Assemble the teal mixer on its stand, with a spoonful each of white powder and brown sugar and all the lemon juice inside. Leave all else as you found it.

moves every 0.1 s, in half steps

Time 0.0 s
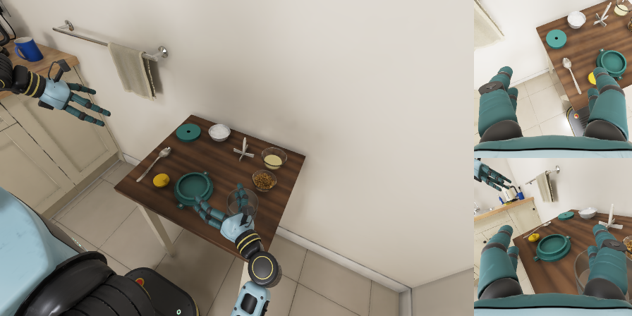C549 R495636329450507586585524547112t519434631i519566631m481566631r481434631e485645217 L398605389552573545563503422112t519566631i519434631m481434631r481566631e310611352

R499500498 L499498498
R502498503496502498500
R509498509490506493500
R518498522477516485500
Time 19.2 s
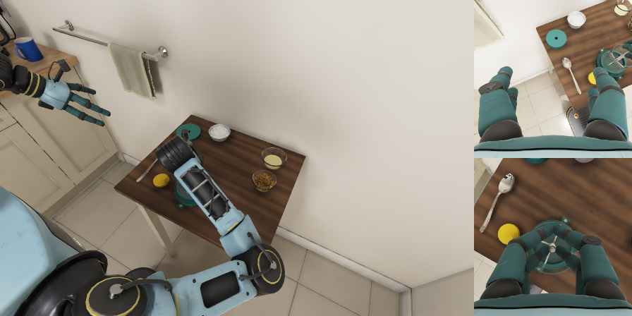C549 R470642361498585552600500505000t519494631i519507631m481511631r481487631e517626279 L398605389552573544563503422112t519566631i519434631m481434631r481566631e310611352

R500518497
Rt500501499
R500502497t500497500i500501499m500498498r500503498
Rt500490500i500508500m500505499r500497499
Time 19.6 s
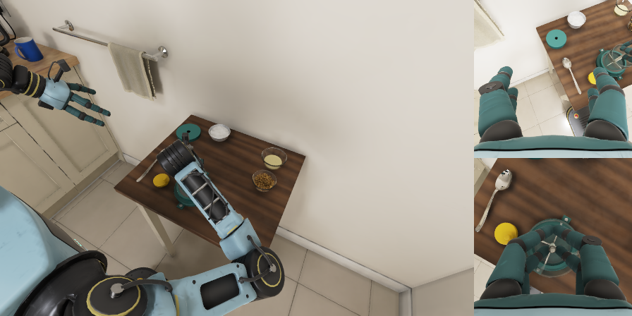C549 R470644361498585553600500505000t519493630i519507631m481511631r481487631e517627278 L397605389552573545563503422112t519566631i519434631m481434631r481566631e310611352

Rt500486501i500513501m500509500r500493500
Rt500487501i500513501m500510500r500492500
Rt500493500i500508500m500507500
Rr500497500
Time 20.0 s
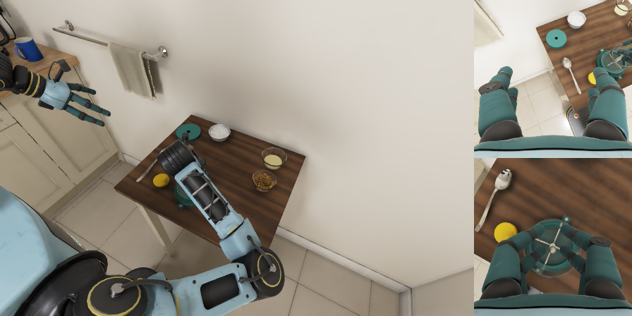C549 R470645361498585552600500505024t519479631i519520631m481520631r481480631e517627278 L398605389552573544563503422112t519566631i519434631m481434631r481566631e310611352

Ri500501500m500501500
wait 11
R500492497 L504506495498498504500
R500484497 L510514490493498507500t500494500i500506500m500506500r500494500
R507466495500502500500e507482510 L518530485488494514500t500488500i500512500m500512500r500488500
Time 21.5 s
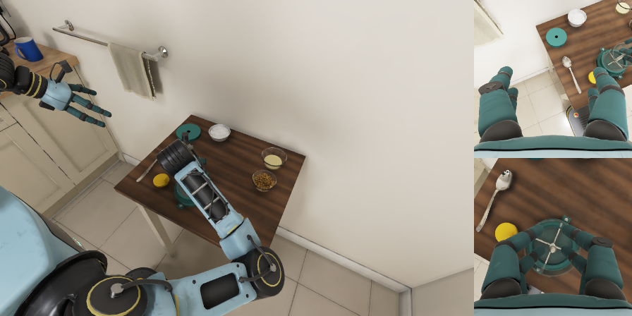C549 R470644361498585553600500505025t519479631i519521631m481521631r481479631e517627278 L398606389550575544563503423112t519565631i519435631m481435631r481565631e309609353

R517454493502504499500 L524544478481490518500t500488500i500512500m500512500r500488500
R539446490502510499500 L530560474476486525500t500489500i500511500m500511500r500489500
R564446484503514500500 L537568469472486527500t500489500i500511500m500511500r500489500
R593454476503520500500 L541574468472486530500t500489496i500511498m500511498r500489498e587530561
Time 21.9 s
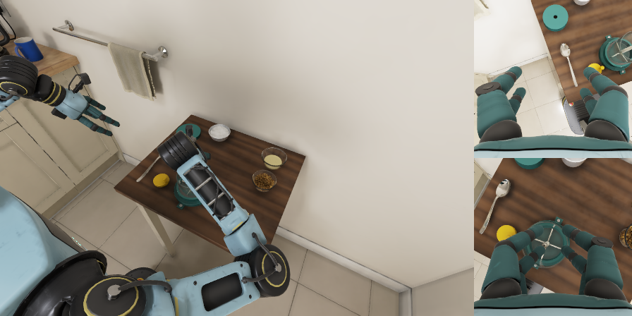C549 R475635359501585553600499500025t519479631i519521631m481521631r481479631e519623278 L403616385536586536569501427086t519550631i519448631m481448631r481552631e317607361

R615466468503524500500 L542576466472486527500t500489490i500511493m500511493r500489493e578516548
R628476463504526499500 L540578467474484526500t500485484i500512487m500512487r500488487e562502539
R636482463504528499500 L536580467476484522500t500485484i500516483m500516483r500484483e555500530
R636486463504528499500 L534582471477484519500t500488487i500514485m500514485r500486485e546498524
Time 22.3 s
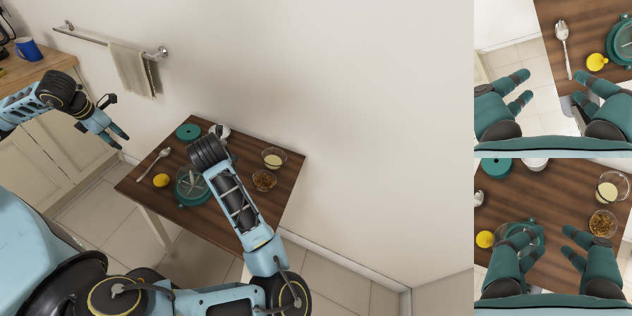C549 R497630354508583555599500485025t519479631i519521631m481521631r481479631e526618264 L410630379519595524575501434053t519532617i519464621m481464621r481536621e329609368

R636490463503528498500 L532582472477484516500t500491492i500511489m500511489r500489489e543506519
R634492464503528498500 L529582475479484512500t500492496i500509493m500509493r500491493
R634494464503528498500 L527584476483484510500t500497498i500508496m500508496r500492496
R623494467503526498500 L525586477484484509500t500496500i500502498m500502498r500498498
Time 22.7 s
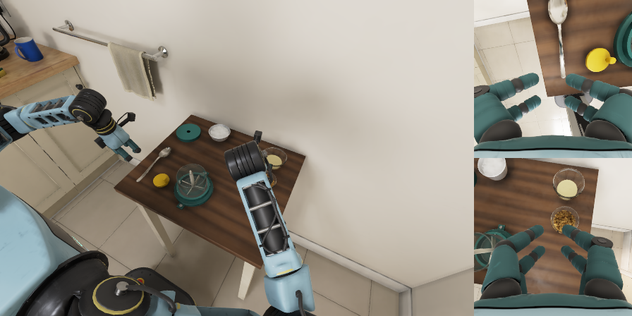C549 R522629348518582554595500469025t519479631i519521631m481521631r481479631e529612249 L415645375509599513581500442030t519522609i519476610m481476610r481524610e337612371

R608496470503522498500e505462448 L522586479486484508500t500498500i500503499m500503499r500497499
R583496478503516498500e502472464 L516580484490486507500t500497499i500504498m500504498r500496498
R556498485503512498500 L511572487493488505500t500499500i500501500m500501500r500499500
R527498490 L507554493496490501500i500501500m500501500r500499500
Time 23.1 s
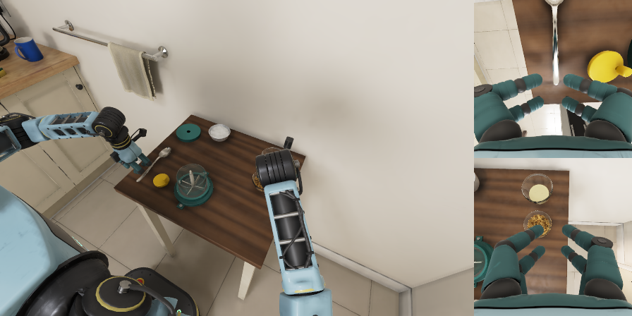C549 R538628343524581553591501458025t519479631i519521631m481521631r481479631e529607241 L419660372503600506586501449024t519520609i519480609m481480609r481520609e341618370

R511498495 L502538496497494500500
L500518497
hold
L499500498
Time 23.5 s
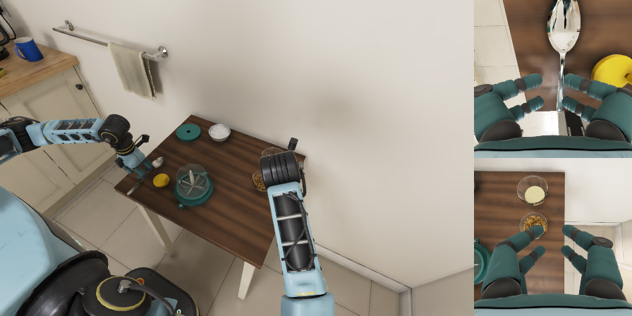C549 R540628343525581553590500457025t519479631i519521631m481521631r481479631e529606240 L419665371503600505587500452025t519520609i519479609m481479609r481521609e342620369

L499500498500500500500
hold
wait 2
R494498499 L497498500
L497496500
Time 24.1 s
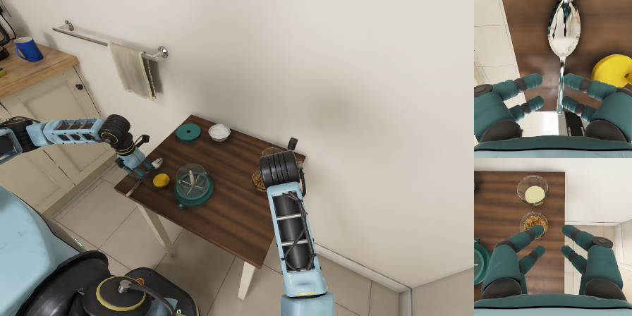C549 R539628343525581553590500457025t519479631i519521631m481521631r481479631e529606240 L419665371502600505587500452025t519520609i519479609m481479609r481521609e342620369

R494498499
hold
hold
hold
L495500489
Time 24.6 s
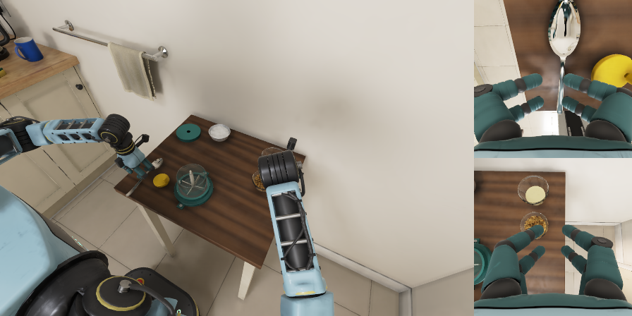C549 R539628343525581553590500457025t519479631i519521631m481521631r481479631e529606241 L419665371502600505587500452025t519520609i519479609m481479609r481521609e342620369

L493500476500498500500
L486502456
L483504441
L481508435500498500500
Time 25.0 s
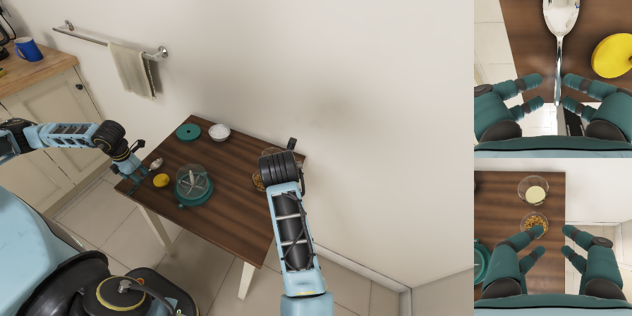C549 R539628343525581553590500457025t519479631i519521631m481521631r481479631e529606241 L417665363503600505588500452025t519520609i519479609m481479609r481521609e340620368

L482514437
L487522453
L491528470
L495528486
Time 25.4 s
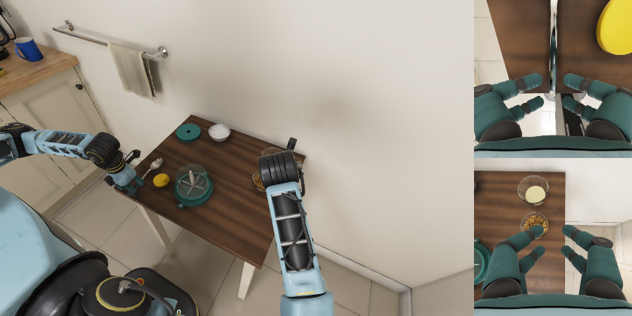C549 R539628343525581553590500457025t519479631i519521631m481521631r481479631e529606241 L415669356502600505588500453024t519520609i519479609m481479609r481521609e339623367

L497526495
L499520498
L499516498
L499510498
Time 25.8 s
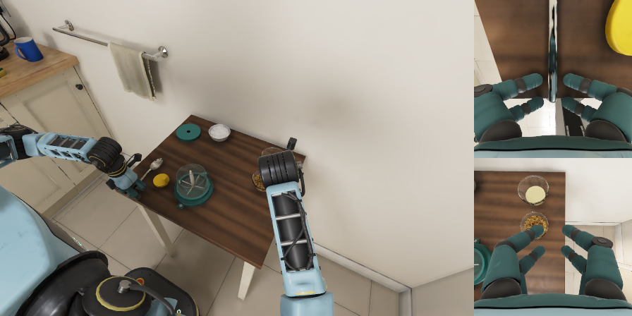C549 R539628343525581553590500457025t519479631i519521631m481521631r481479631e529606241 L415673355502600505588500453024t519520609i519479609m481480609r481520609e339624366

L497506500
L497506500
Lm500500501
hold
Lm500500502r500500502
hold
Lt500495500i500505500m500504502r500496502
L497504500m500504501r500496501
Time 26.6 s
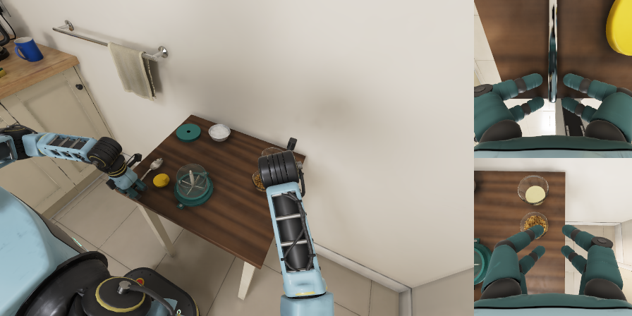C549 R539628343525581553590500457025t519479631i519521631m481521631r481479631e529607241 L415673355502600504588500453023t519519609i519480609m481480608r481520608e339624366

L497502500t500495500i500505500m500504501r500496501
L497500500t500495500i500505500m500504501r500496501
Lt500495500i500505500m500504501r500496501
Lt500495500i500505500m500504501r500496501
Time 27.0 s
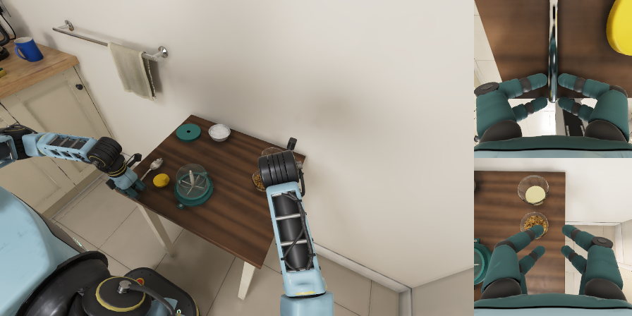C549 R539628343525581553590500457025t519479631i519521631m481521631r481479631e529607241 L415673356502600504588500453010t519513609i519486609m481485609r481515609e338624366

Lt500495500i500505500m500505500r500495500
Lt500495500i500505500m500505500r500495500
Lt500499500i500500501m500505500r500495500
Lt500501500i500499500m500499501r500495501
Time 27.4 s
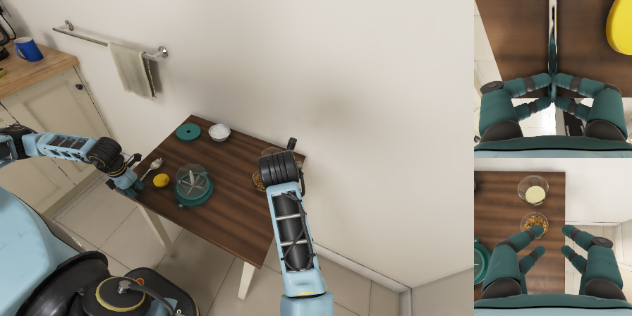C549 R539628343525581553590500457025t519479631i519521631m481521631r481479631e529606241 L415672356502600505588500453003t519509610i519490610m481490609r481509609e338624366

Lt500501499m500499500r500495500
Lt500497498i500503498m500502498r500498498
Lt500495497i500506496m500506496r500496496
Li500507496m500507496r500496496
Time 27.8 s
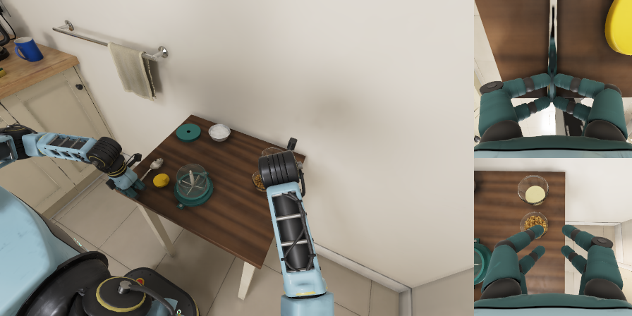C549 R539628343525581553590500457025t519479631i519521631m481521631r481479631e529607241 L415672355502600505588500453002t519508608i519490609m481489609r481508609e338624366

hold
Lm500507496r500495496
L499498498t500496498i500507496r500494496
L499494498m500508495r500494495
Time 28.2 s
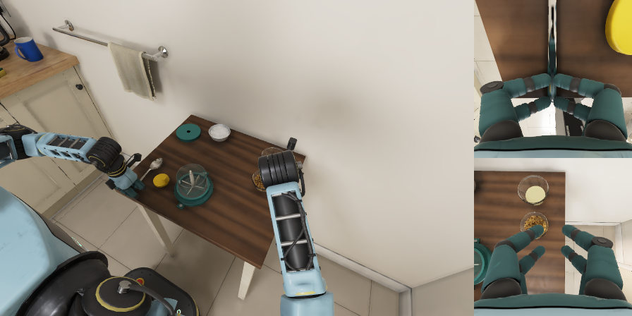C549 R539628343525581553590500457025t519479631i519521631m481521631r481479631e529607241 L415672355502600505588500453002t519508608i519490609m481489609r481508609e338624366

L499488498t500495497i500508495m500509494r500493495
L499478498498498501500
L503470498498496501500
L514462495494488502500
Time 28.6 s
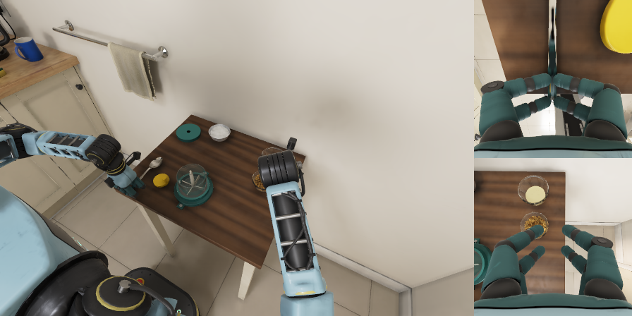C549 R539628343525581553590500457025t519479631i519521631m481521631r481479631e529606241 L415669355502600504589500454002t519508609i519490609m481490609r481508609e339623367

L523456491491482504500e542492517
L535450487485472506500e556478527
L544444486482466505500e564464531
L550442487479462505500e562452532
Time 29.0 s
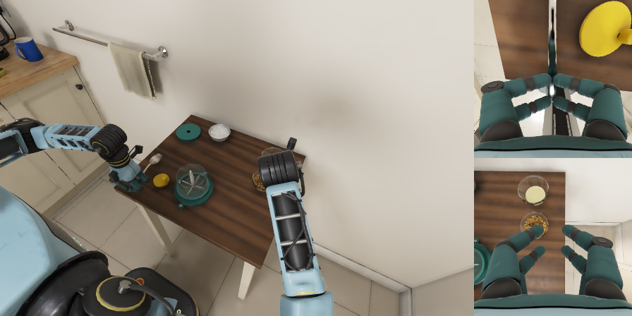C549 R539628343525581553590500457025t519479631i519521631m481521631r481479631e529607241 L421661353499600496595500468002t519508609i519490609m481490609r481508609e348620371

L552440490477462506500e558444530
L553440495476460505500e553448524
L552440500477460502500e546464514
L552442505476460500500e540478508
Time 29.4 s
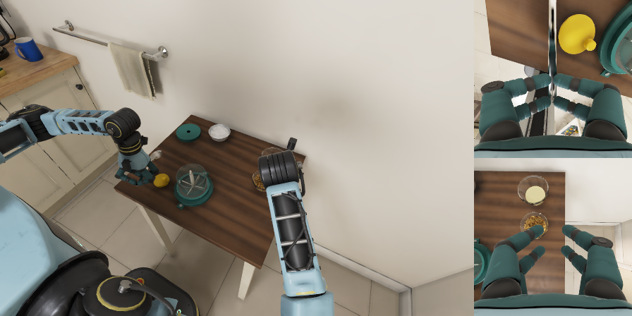C549 R539628343525581553590500457025t519479631i519521631m481521631r481479631e529606241 L430651352498598482600500491002t519508609i519490609m481490609r481508609e357612375

L551442510477460499500
L549444514476460497500
L547442518478460496500
L544444520477460495500
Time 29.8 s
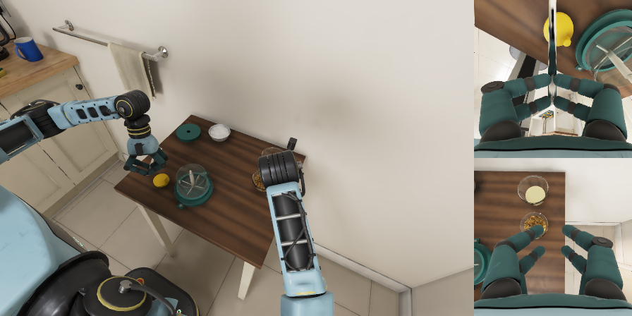C549 R539628343525581553590500457025t519479631i519521631m481521631r481479631e529607241 L440640354505595468599500516002t519508609i519490609m481490609r481508609e363609376

L540444526478460493500
L538444529479460491500
L535446532479460491500
L531446534479460491500
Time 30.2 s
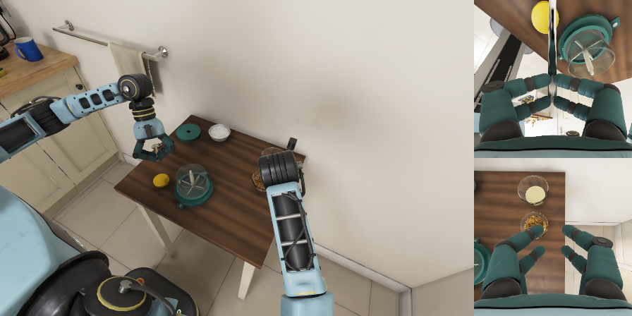C549 R539628343525581553590500457025t519479631i519521631m481521631r481479631e529607241 L448630359518589458592500539002t519508609i519490609m481490609r481508609e366607376

L528446536479460488500
L525448539481460487500
L520448539482460485500
L514450541482460485500
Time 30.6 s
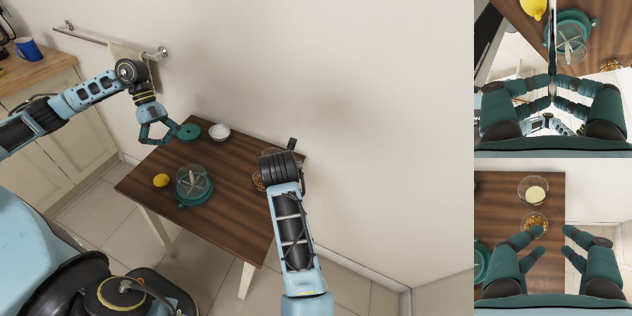C549 R539628343525581553590500457025t519479631i519521631m481521631r481479631e529607241 L453621366535582454580501561002t519508609i519490609m481490609r481508609e365606376

L513448542483460483500
L508450543485460482500
L504452544485460482500
L500456539487464482500
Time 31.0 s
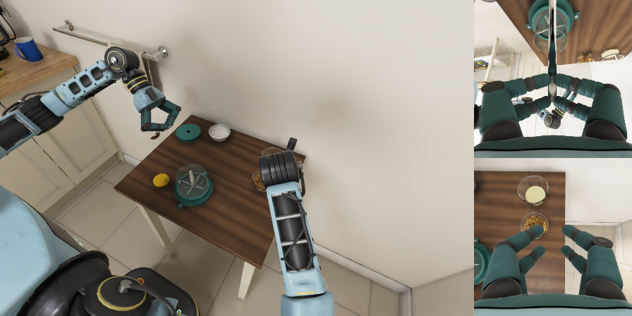C549 R539628343525581553590500457025t519479631i519521631m481521631r481479631e529607241 L456612373554572457563500578002t519508609i519490609m481490609r481508609e360606377

L497462534488468484500
L496470525494476487500
L494480516496482491500
hold
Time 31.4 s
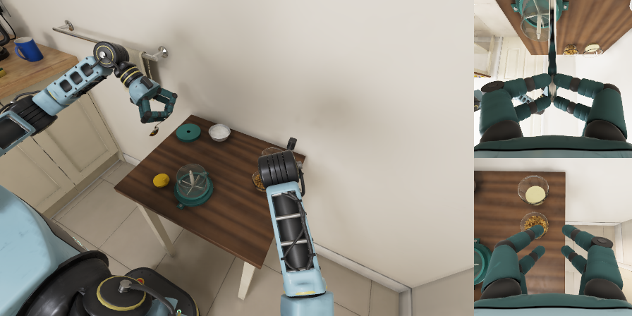C549 R539628343525581553590500457025t519479631i519521631m481521631r481479631e529607241 L456606379566565463549500587002t519508609i519490609m481490609r481508609e356606376

L497496502
hold
L499498498
hold
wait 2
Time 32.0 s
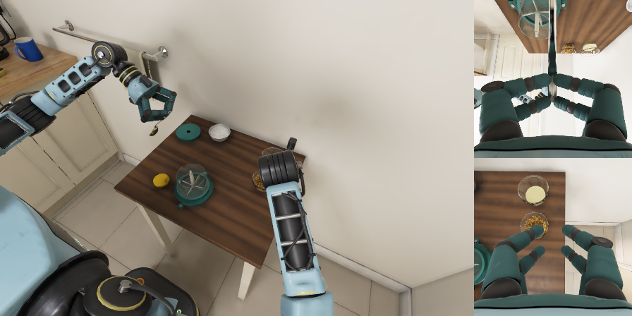C549 R539628343525581553590500457025t519479631i519521631m481521631r481479631e529607241 L456606379567565464547500588002t519508609i519490609m481490609r481508609e355606376

B502497497
B506487490
Lt500495496i500508494r500494496 B512474479
B518462469
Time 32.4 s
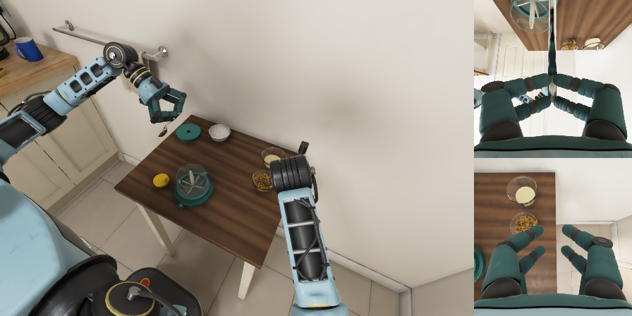C549 R549627337528581552588499453025t519479631i519521631m481521631r481479631e534607237 L467606377566564461551500586002t519508609i519490609m481490609r481508609e364606377

B523453461
B525447457
B524446457
B523449459
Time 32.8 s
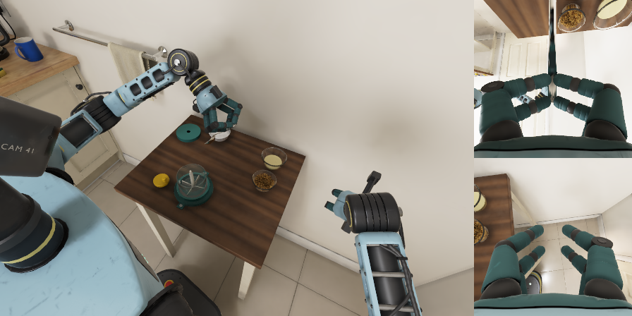C549 R584629316534581548582500443025t519479631i519521631m481521631r481479631e554607219 L508606365560565453562500579002t519508609i519490609m481490609r481509609e402606379

B520457464
B515467473
B509480484
hold
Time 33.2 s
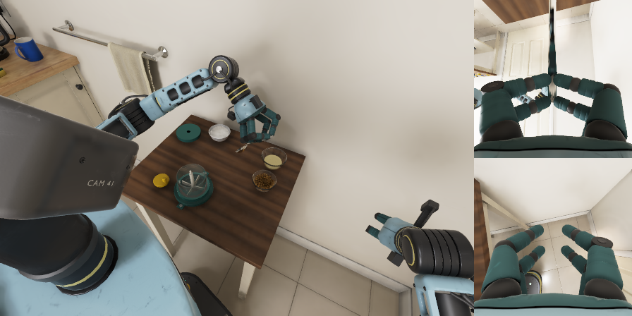C549 R601629301537581546578500437025t519479631i519521631m481521631r481479631e565607205 L528606356556565449567500574002t519508609i519490609m481490609r481509609e428606378

hold
hold
hold
hold
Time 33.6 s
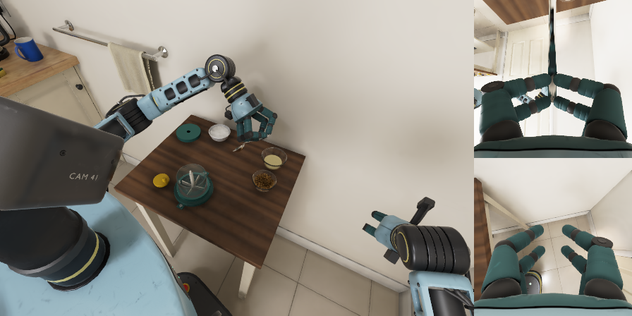C549 R599628302537581546578500437025t519479631i519521631m481521631r481479631e565607205 L526606357557564449567500574002t519508609i519490609m481490609r481509609e428606378

hold
hold
hold
hold
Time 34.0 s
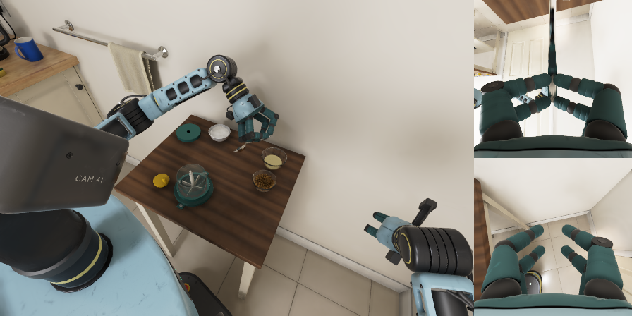C549 R599628302537581546578500437025t519479631i519521631m481521631r481479631e565607205 L527606357557565449567500574002t519508609i519490609m481490609r481509609e428606378

hold
hold
L498498504
L494496512
